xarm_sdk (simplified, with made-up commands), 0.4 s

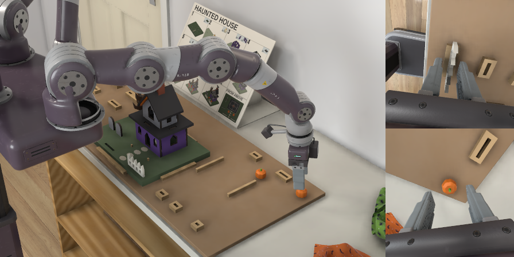R 585 -399 74, 9 -3 -100, 78 63 5, 55. L 281 324 51, 0 0 -100, 100 1 0, 28. Base. Camera -433 -1339 1107, 49 69 -54, 81 -59 -2
right.set_servo_cartesian([585.3, -399.0, 74.3, 177.2, 4.8, 128.6])
right.set_gripper_position(499)
left.set_servo_cartesian([280.6, 324.1, 50.9, -179.8, 0.1, 90.5])
left.set_gripper_position(251)
base.move(0.0, 0.0, 0.0)

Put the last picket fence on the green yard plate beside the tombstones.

right.set_servo_cartesian([585.6, -398.9, 74.1, 177.2, 4.9, 128.6])
left.set_servo_cartesian([282.2, 324.1, 52.4, -179.9, 0.1, 90.5])
left.set_gripper_position(0)
